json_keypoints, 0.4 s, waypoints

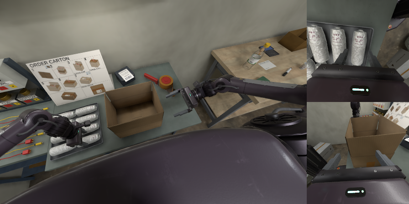R 356 -199 189, 1 94 -34, 100 -1 0, 110. L 360 312 67, -1 0 -100, -100 -5 1, 62. Base. Head -17 60. Camera 118 -20 716, 47 -15 -87, -30 -95 0
{"right": {"points": [355.3, -311.6, 230.2, 291.5, -198.1, 189.3, 421.3, -199.6, 188.8]}, "left": {"points": [361.2, 312.2, 187.3, 319.6, 310.0, 67.6, 401.3, 314.5, 67.1]}, "base": [0.0, 0.0, 0.000], "head": [-0.302, 1.049]}

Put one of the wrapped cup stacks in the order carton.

{"right": {"points": [355.4, -311.5, 230.2, 291.5, -198.1, 189.4, 421.4, -199.5, 188.9]}, "left": {"points": [359.5, 313.0, 154.0, 320.5, 310.4, 33.9, 399.2, 315.1, 34.1]}}
